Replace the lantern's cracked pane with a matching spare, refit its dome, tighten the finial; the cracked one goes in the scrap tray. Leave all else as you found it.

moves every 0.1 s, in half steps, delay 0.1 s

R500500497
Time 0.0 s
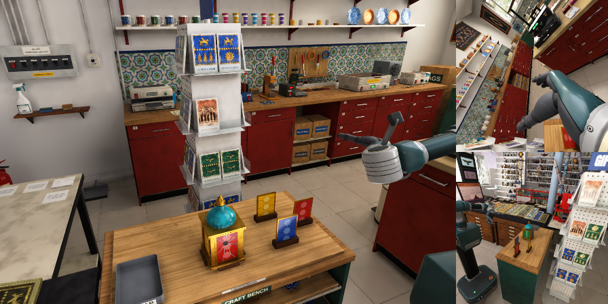C524 R594571435472505596593524526096t515488623i521606624m504606625r487607622l472604602e661552392

R500496497
R500488497e500490500
R500476497e500478500
R500466497e498464501
R499458498e498458501
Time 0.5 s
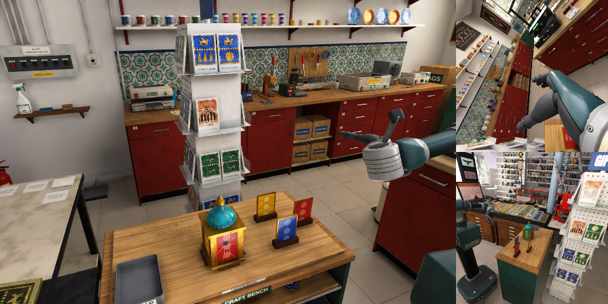C524 R595569435472505596593524526096t515488623i521606624m504606625r487607622l472604602e661550392

R499450498e500454500
R499444498e500454497
R500448497e502454499
R500454497e500456500
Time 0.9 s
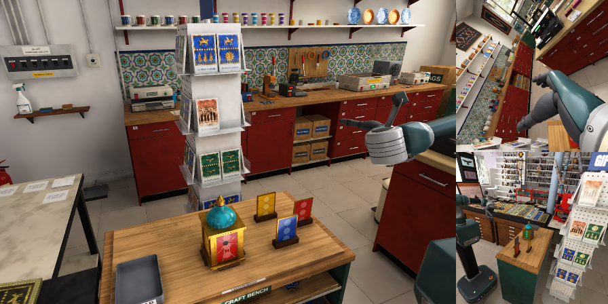C524 R594559436472505596593524526096t515488623i521606624m504606625r487607622l472604602e661541392

R500458497e500456500
R500456497e500456500
R500456497e500456500
R500456497e500456500
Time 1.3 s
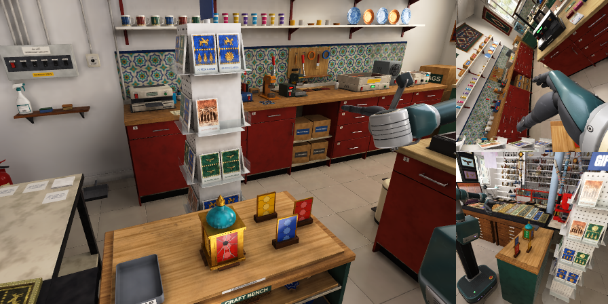C524 R594550435472505596593524526096t515488623i521606624m504606625r487607622l472604602e662531392

R499456498e500456500
R500458497e498456501
R500456497e498456501
R500454497e500456500
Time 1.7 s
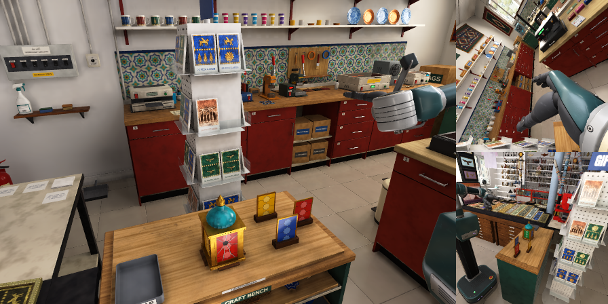C524 R595541436472505596593524526096t515488623i521606624m504606625r487607622l472604602e662522392

R499454498e500456500
R499456496e498456501
R499456496e498456501
R500456497e500456500
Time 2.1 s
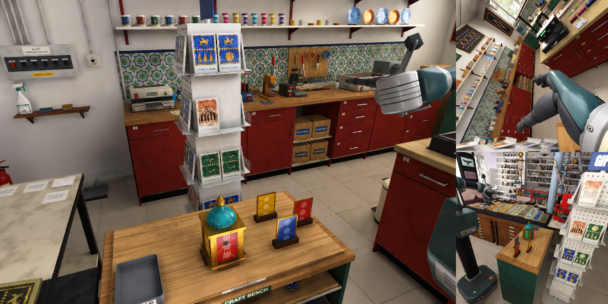C524 R595531436472505596593524526096t515488623i521606624m504606625r487607622l472604602e662513392

R499456498e500456500
R500458497e498456501
R500464497e498456504
R500474497e498464504
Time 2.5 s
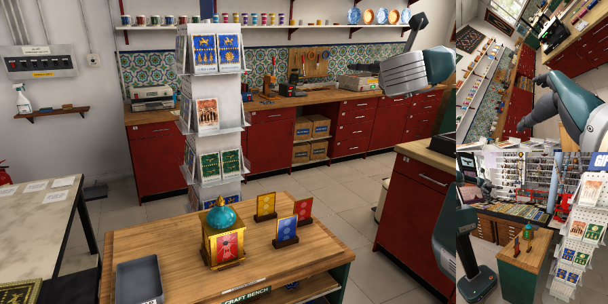C524 R594522436472505596593524526096t515488623i521606624m504606625r487607622l472604602e662504392

R499486498e498480501
hold
hold
hold
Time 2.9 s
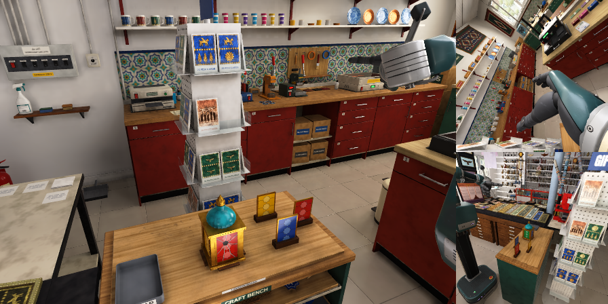C524 R594519436472506596593524526096t515488623i521606624m504606625r487607622l472604602e661499392

hold
hold
B500502500
B499508500
B497517500
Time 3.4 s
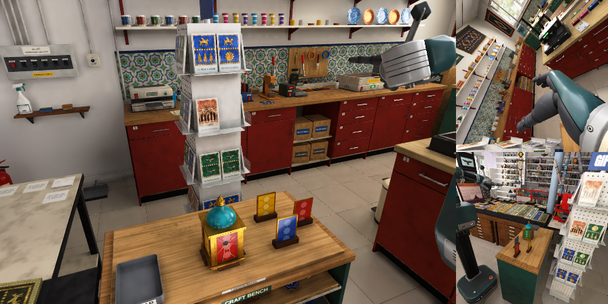C524 R594519436472505596593524526096t515488623i521606624m504606625r487607622l472604602e661499392

B495527500
B493537500
B491545500
B490551500
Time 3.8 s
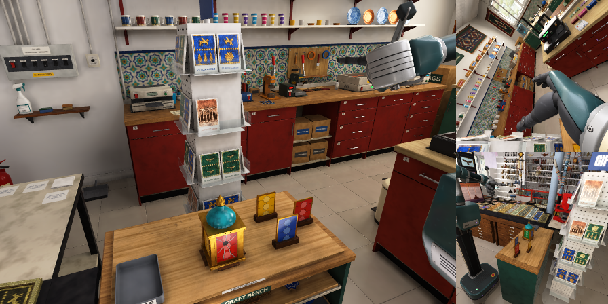C524 R583519431472505596593524526096t515488623i521606624m504606625r487607622l472604602e651499389

B490555501
B490559501
B489563500
B488564500
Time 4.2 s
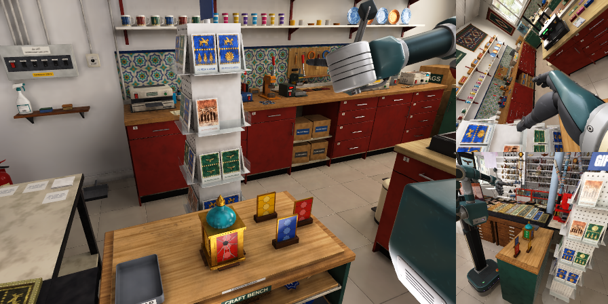C524 R561519423471505596593524527096t515488623i521606624m504606625r487607622l472604602e630499381

B488564500
B489562500
B490559500
B490555500
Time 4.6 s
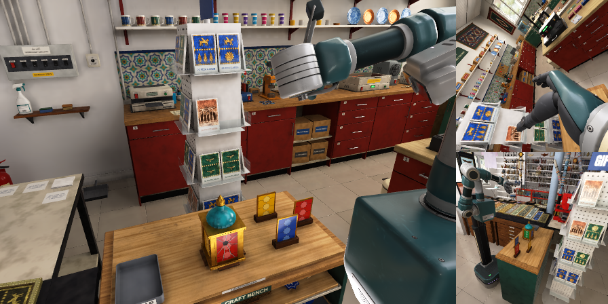C524 R535519414472505596593524526096t515488623i521606624m504606625r487607622l472604602e605499372

B491549500
B492542500
R505498496 B494534501
B495526501
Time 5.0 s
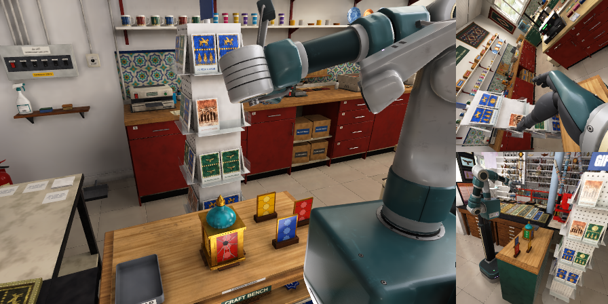C524 R516519407472505596593524526096t515488623i521606624m504606625r487607622l472604602e585499364

B497517500
B498508499
hold
hold
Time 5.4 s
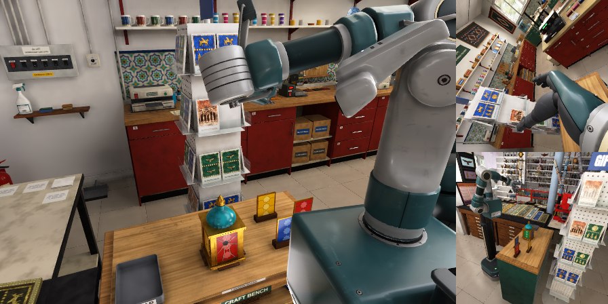C524 R510519405472505596593524526096t515488623i521606624m504606625r487607622l472604602e578499362

hold
hold
hold
hold
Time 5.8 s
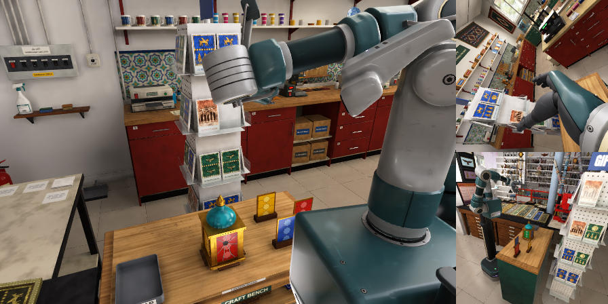C524 R511519405472505596593524526096t515488623i521606624m504606625r487607622l472604602e578499361

Ri501500500r500494501l500499500
Ri502500500m501500500r500467498l502482507
Rm502500500r502438474l505451500
Ri502500500m502500500r502444453l507437475
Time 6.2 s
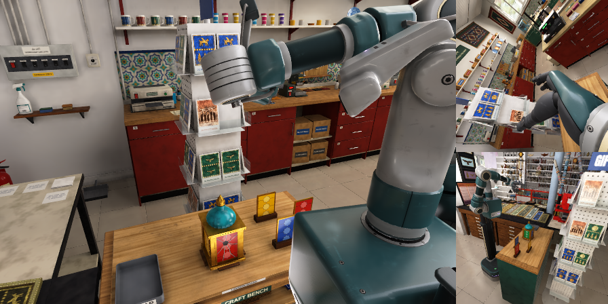C524 R511519405471505596593524526096t515488623i522605624m504606625r487586622l473595606e578499361

Rr503467451l505454453
Rr502492471l503482460
Rl500499479
Rl501500496
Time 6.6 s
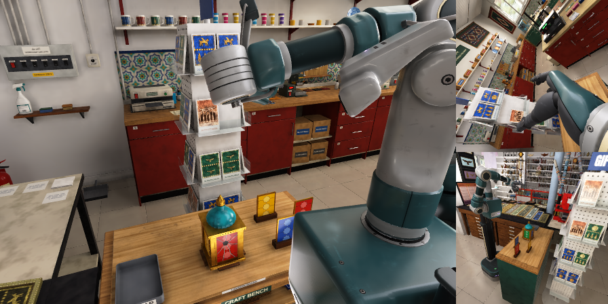C524 R511519405471505596593524526096t515488623i524605624m506606625r490540571l478538564e578499361

Rr500501496l501501496
R499504498498500501500
R496510501495498504500r500500498l500500498
R491520502491496505500r500500499l500500499e500500500
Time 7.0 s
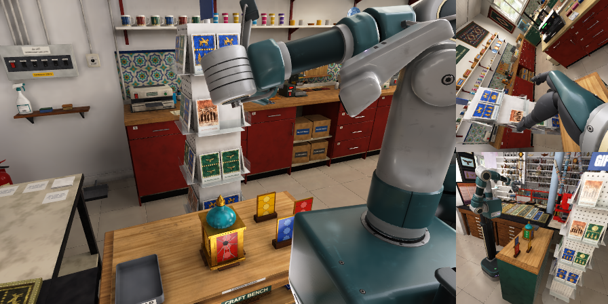C524 R511519405471506596593525526096t515488623i524605624m506606625r490540567l479539560e578499362

R490528503487496505500e499498496
R486538501482494509500e499500498
R482548504477494513500e498502504
R478556504472494517500e498502504
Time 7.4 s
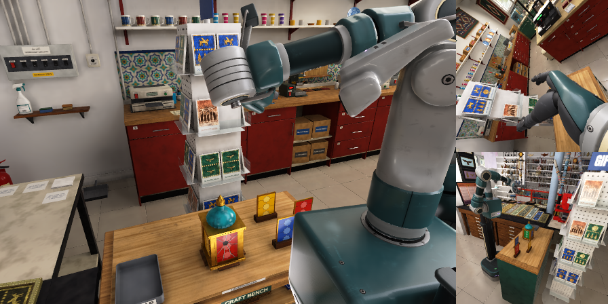C524 R508526406467514593591533527096t515488623i524605624m506606625r490540567l479539559e578499362

R474564500468494520500e497502502
R474570493466496524500e498502504
R472576487461498528500e498502504
R467580480456500532500e499502506
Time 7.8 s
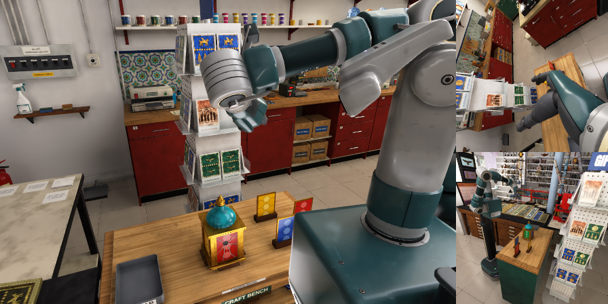C524 R503541406461529587583552519096t515488623i524605624m506606625r490540567l479539559e577500362

R462582474451504538500e498504507
R458582466448508544500e499504508
R454576457445512546500e499504508
R451568450443518550500e499504508
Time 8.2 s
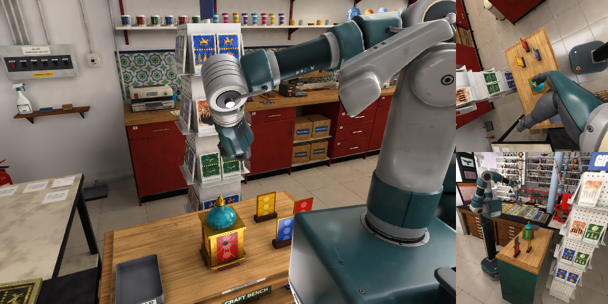C524 R495558400454546576565576494096t515488623i524605624m506606625r490540567l479539559e576500363

R444558445439526555500e499504508
R437546445436534558500e497504510
R429530449434540559500e496504511
R424512455434546562500e497506512
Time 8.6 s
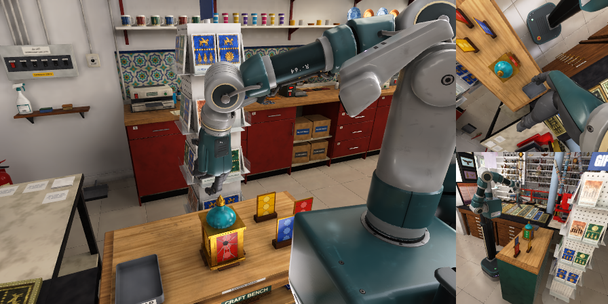C524 R482570389449557564527582449096t515488623i524605624m506606625r490540567l479539559e575501364

R420494466433554563500e499506511
R420478482431562564500e499506511
R421464503429568566500e499506511
R427454527431572564500e499506511
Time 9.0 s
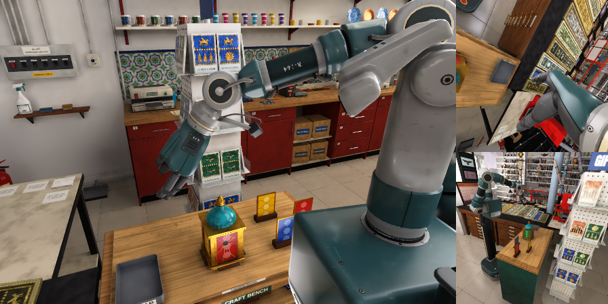C524 R466569383447563557468547418096t515488623i524605624m506606625r490540567l479539559e574502365

R438446554431578564500e499506511
R451444577433584563500
R468458589434586559500
R476496573435582551500
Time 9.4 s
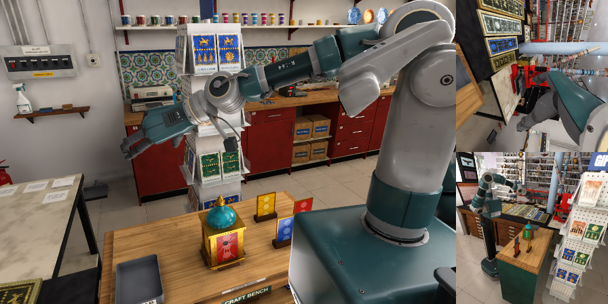C524 R454558395450567555418484445096t515488623i524605624m506606625r490540567l479539559e573503367

R479556534438572538500e461522518
R482608494443566524500e445530520
R495634474448562515500e439536520
R509626473453562511500e441538516
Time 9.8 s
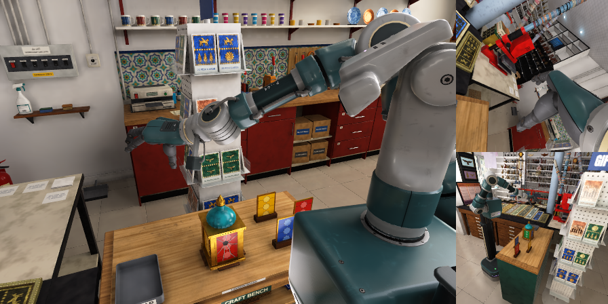C524 R450572401460579547412452506096t515488623i524605624m506606625r490540567l479539559e566507370

R513582495462566517500e452536517
R511522527470570523500e467532523
R512474554477572529500e483530531
R521460562478572527500e493528533
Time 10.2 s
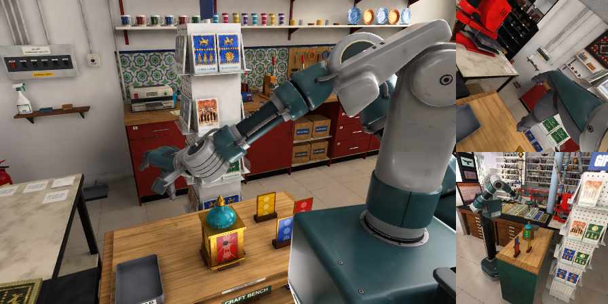C524 R452585402469586541435449556096t515488623i524605624m506606625r490540567l479539559e556514374

R533466558477570523500e495528532
R543478548475568517500e493528531
R550490537473566511500e494528528
R555500528471562505500e494528528
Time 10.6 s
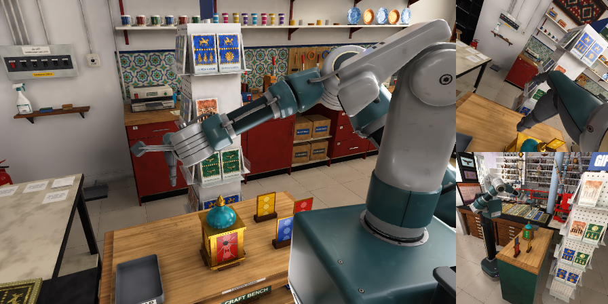C524 R460579414476589539478456587096t515488623i524605624m506606625r490540567l479539559e555519380

R557510521471558502500e495532529
R560522519470558503500e496536534
R562536517470558503500e498544537
R560542519470558503500e501548540
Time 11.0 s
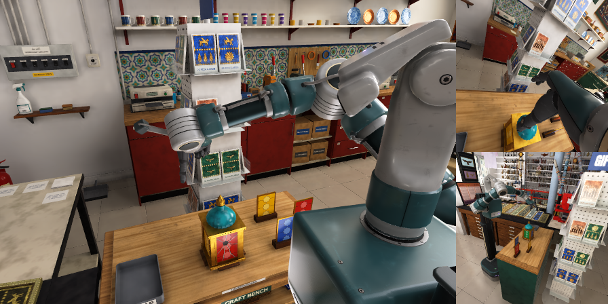C524 R472583418488596527519476595096t515488623i524605624m506606625r490540567l479539559e555526387

R558546516473554501500e500548538
R554542511476550499500e502544534
R546538504479542496500e499542528
R541532501482536496500e500538523
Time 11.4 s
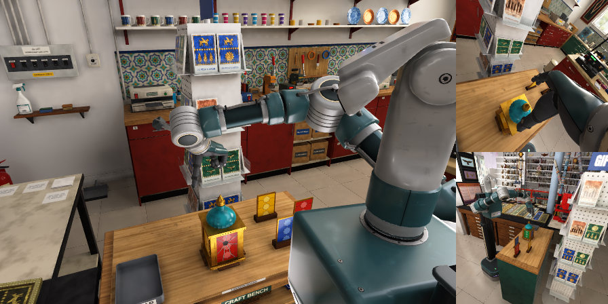C524 R483592421495599511553493584096t515488623i524605624m506606625r490540567l479539559e555535394

R534526498486530495500e502532519
R528520496488524494500
R520514497492516496500
R513510497493510498500
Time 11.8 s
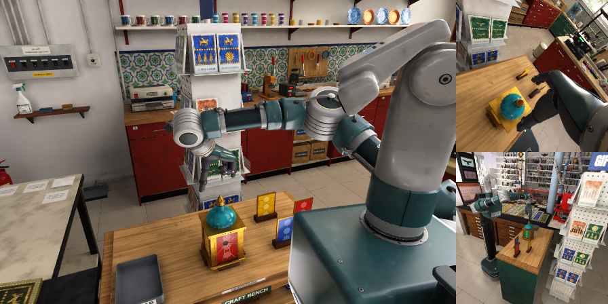C524 R490597420499600502569499573096t515488623i524605624m506606625r490540567l479539559e555541398

hold
hold
R500500497
hold
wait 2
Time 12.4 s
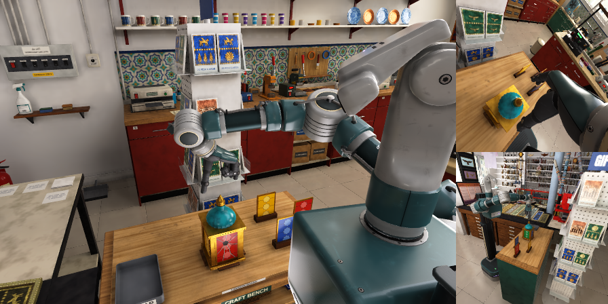C524 R491598420500600500571500571096t515488623i524605624m506606625r490540567l479539559e556543399

hold
R503498498
R505498496
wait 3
R502512499500510500500t500505501i500491501m500494500
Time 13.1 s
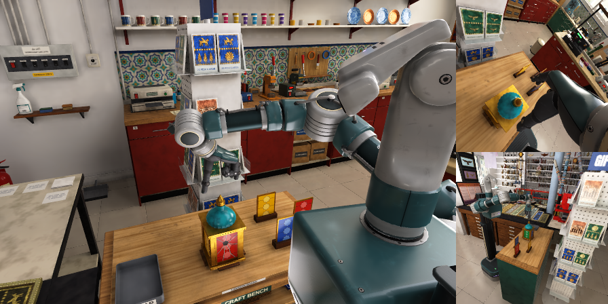C524 R492598420500600500571500571096t515488623i524605624m506606625r490540567l479539559e556542399

R500526500500520500500t500511501i500486501m500489500
R500540500502528499500t500511501i500486501m500488500
R501546502502532499500t500513500i500489500m500488500
R503548500500534500500t500512500i500489500m500488500
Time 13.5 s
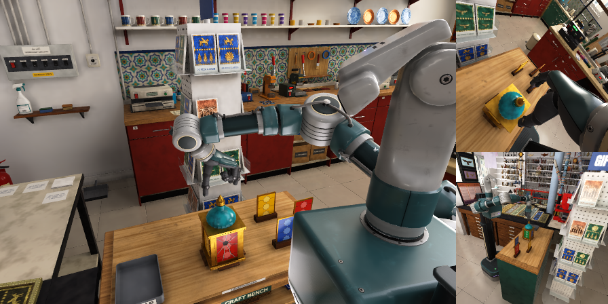C524 R492603420500600500579500562082t515497624i524592626m506597625r490540567l479539559e553546399

R503546500500534500500t500513500i500489500m500488500
R502542499500530500500t500513500i500489500m500488500
R500534497500524500500t500512500i500494500m500488500
R500520497500514500500t500509500i500495500m500495500
